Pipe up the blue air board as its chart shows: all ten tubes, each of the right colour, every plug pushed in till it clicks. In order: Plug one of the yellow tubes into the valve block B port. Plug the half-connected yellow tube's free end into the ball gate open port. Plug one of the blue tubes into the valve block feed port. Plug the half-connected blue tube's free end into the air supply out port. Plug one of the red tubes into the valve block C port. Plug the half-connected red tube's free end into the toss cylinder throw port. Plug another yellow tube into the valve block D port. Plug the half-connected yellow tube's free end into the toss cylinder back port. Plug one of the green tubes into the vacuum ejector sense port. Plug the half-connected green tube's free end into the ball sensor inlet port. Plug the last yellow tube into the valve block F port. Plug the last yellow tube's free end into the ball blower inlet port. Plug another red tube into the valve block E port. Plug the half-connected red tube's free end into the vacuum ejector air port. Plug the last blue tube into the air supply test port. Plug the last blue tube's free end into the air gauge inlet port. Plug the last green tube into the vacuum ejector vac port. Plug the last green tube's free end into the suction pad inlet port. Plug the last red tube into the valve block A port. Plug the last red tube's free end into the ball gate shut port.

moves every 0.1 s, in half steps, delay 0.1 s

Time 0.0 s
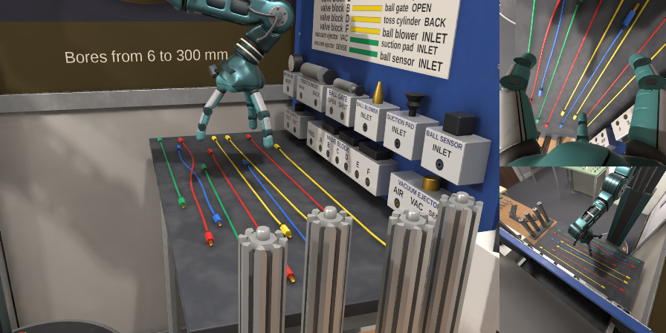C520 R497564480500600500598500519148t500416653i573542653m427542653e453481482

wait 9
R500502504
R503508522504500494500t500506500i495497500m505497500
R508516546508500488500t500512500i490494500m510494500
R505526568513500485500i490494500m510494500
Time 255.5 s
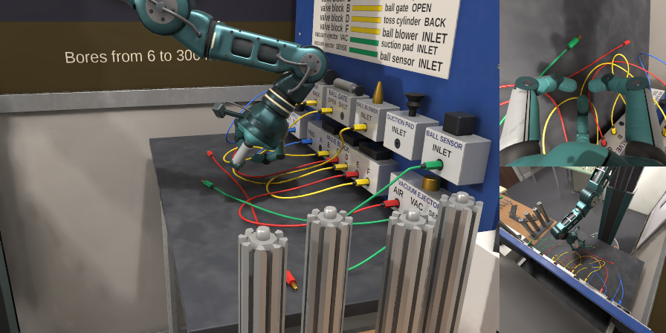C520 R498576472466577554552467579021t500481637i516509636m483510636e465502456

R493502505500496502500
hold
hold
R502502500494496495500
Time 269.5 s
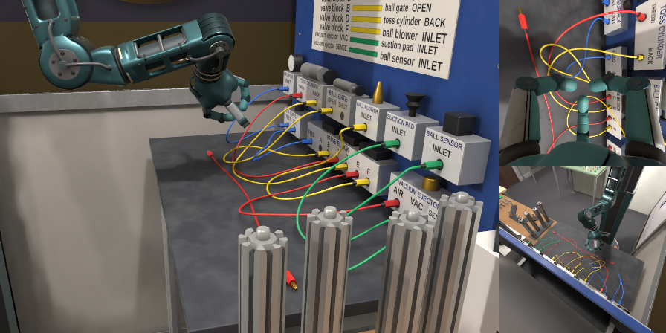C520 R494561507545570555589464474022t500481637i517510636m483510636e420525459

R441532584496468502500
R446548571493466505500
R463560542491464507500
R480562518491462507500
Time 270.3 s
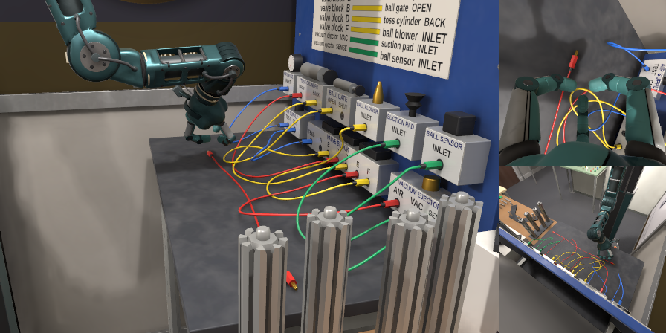C520 R481580522509578562592469526022t500481637i517510636m483510636e431521467

R502516502492466501500
R502512502494470501500
R502508504494474499500
R502506504496478500500
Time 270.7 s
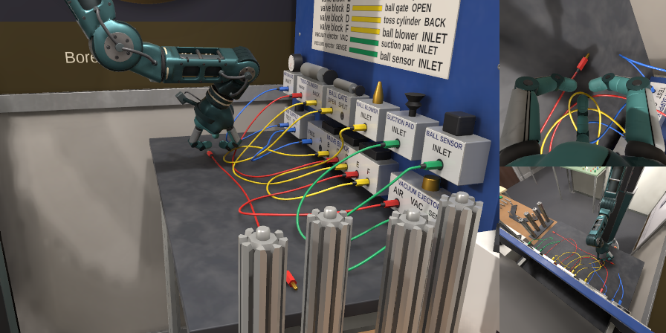C520 R481583522495581558583471547022t500481637i517510636m483510636e439518471

hold
hold
hold
R489498513500498496500
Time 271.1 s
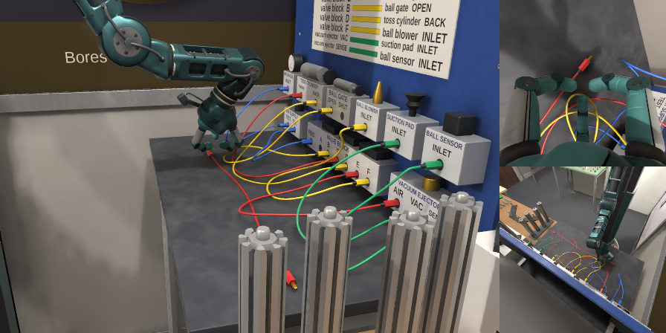C520 R481583523492581558581471552022t500481637i517510636m483510636e441516472

R479500526501498494500
R480514534494500495500
R490530533488502501500
R498540522490502503500
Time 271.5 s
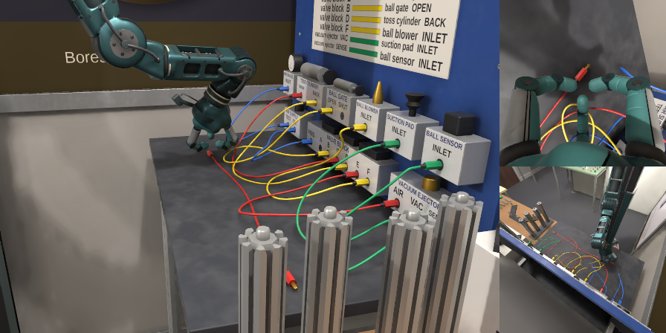C520 R478586529493584554580472553022t500481637i517510636m483510636e440516476

R501540508494502501500
R502532498
R500522498t500504499i498499500m502499500
R500514498t500506499i496498500m504498500
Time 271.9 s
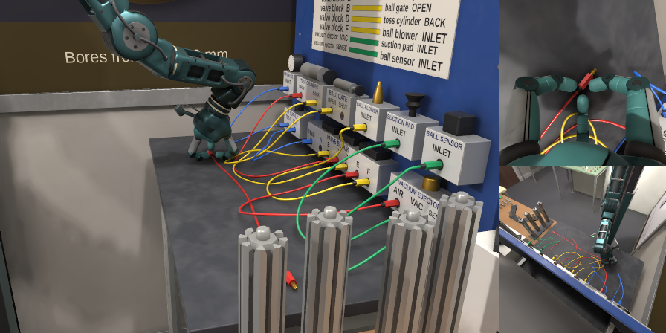C520 R478593530493585552580473553021t500482637i516510636m484509636e443514478

R498510500
R496510500t500504501i496497500m504498501
R496510502t500503501i496497500m504498501
Rt500503501i496497500
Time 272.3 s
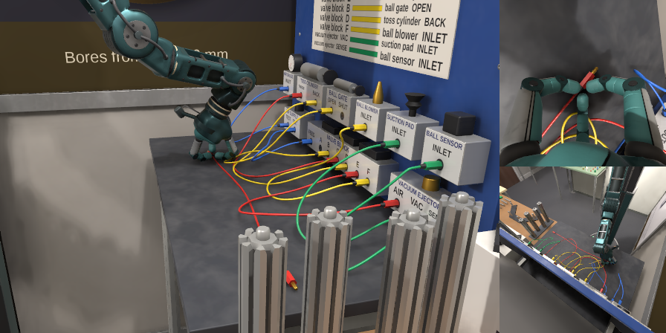C520 R479593530494585552580473554011t500488636i513507637m488507636e444514479

R496512500t500499500i499500500m504498500
R496512502m504497500
R496510502m504497500
R496504502t500501499i497498498m502499498
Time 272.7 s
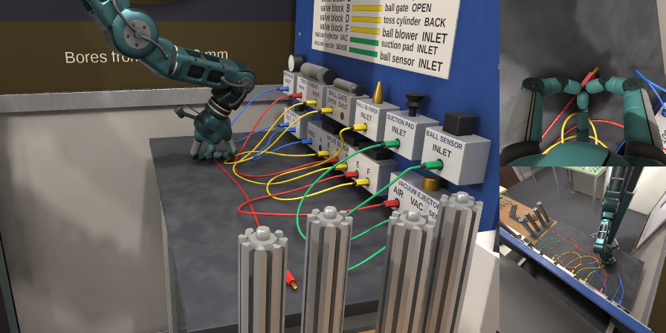C520 R479593530494585552580473553008t500488636i512507636m491505637e444514479

R494496501t500503499i495497498m504498497
R494482501
R498468500502500500500t500503498i496498498m504498496
R500452498510500501500t500504498i497498498m505497496
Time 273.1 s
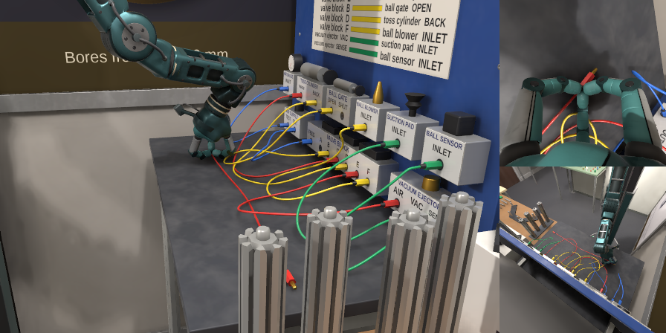C520 R478590530494585552580473553004t500488636i508505634m491505636e442515477

R500446498516500502500t500505497i497498498m506497495
R500464498512500501500m507496495
R500486500506500501500t500506497i497498498
Rm508495494
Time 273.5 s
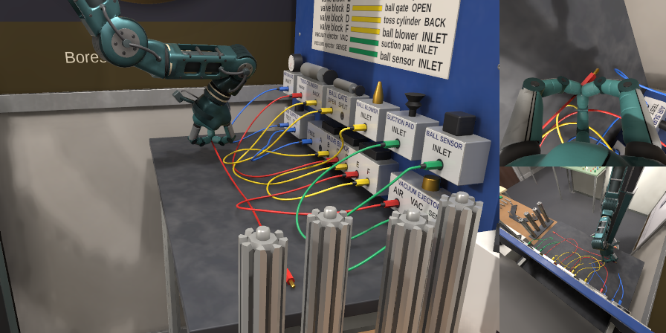C520 R478582530493581558580470551002t500489636i506504633m491505636e439517474

Rt500507496i496498497m509495493
Ri495497497m510494493
Rt500506496i497498498m508495494
Rt500507496i496498497m510494493
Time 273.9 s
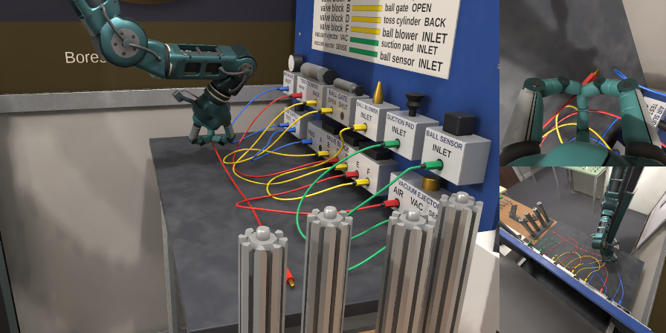C520 R478582530493581559580470551001t500490636i506503633m491505636e439517474

R500498500500506500500t500509494i493496495m512493490
R500492500500516500500m513492490
R498488500502526500500t500510493i492495494m514492489
R498484502502534500500t500511492i491495493m515492488
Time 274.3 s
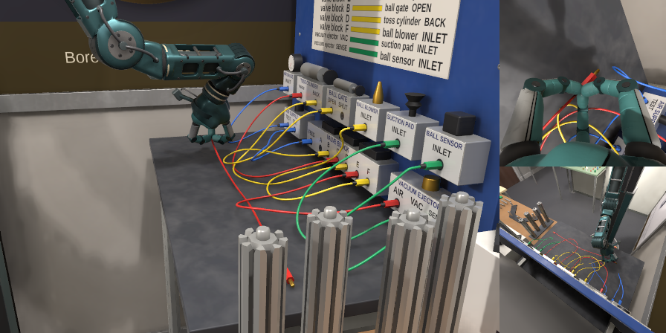C520 R478581530499580559585470542001t500490636i506503633m491505637e436519472

R498478502502536500500i491495492m515491487
R500472504504538498500t500512491i490494491m516491486
R503466506504538496500
R505460509505538494500t500513490i489494490m517490485
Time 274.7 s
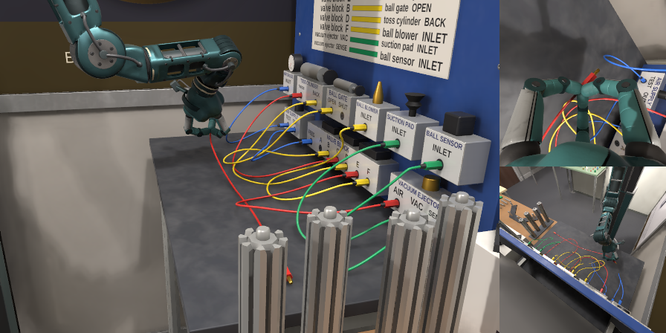C520 R479575531516579559593468517001t500490636i505503633m491505637e428522468

R515448508505538492500
R526434505507536493500t500514490i488493489m518490484
R543422496507534493500
R560420486507530493500
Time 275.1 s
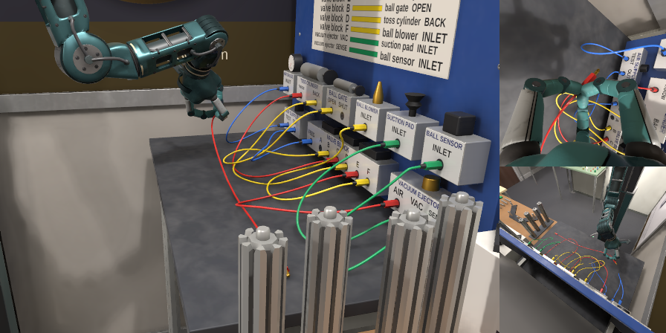C520 R484562531536576555592463491001t500490637i505503633m491505637e424523466

R575426474505528494500
R582438464504528498500
R587452457504530502500
R590468451504532504500
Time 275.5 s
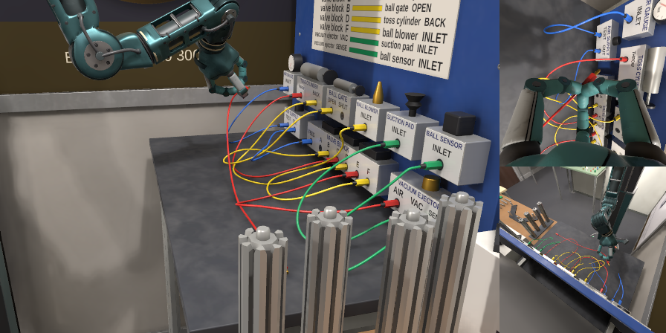C520 R501548524547574548588463471001t500490637i505503634m491505637e432521467

R586492449502534504500
R577520452502538504500
R562552462502538504500t500515488i486492487m520488481
R549576471500538504500t500517486i484491485m522487479
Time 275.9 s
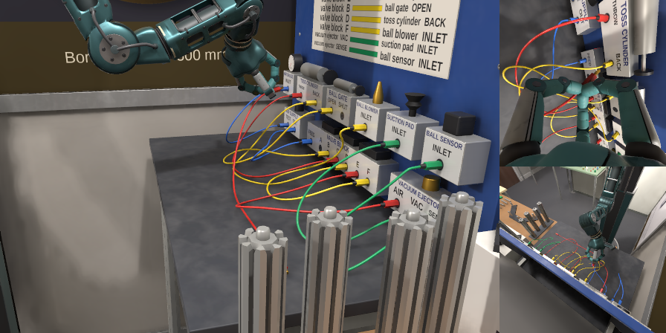C520 R518551514556575536579467448001t500490637i505503634m491505637e439519466

R536594480498536504500t500518484i483490482m524486476
R527604489498534504500i482490482
R523602496500530502500t500519484
R524592501500526502500
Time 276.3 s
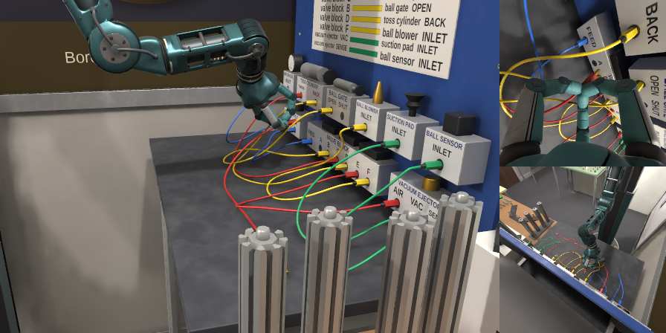C520 R525572510560577521564468430000t500490637i505503634m492505637e439518467

R528572505500518502500
R531548509500510500500
R523526508500504500500
hold
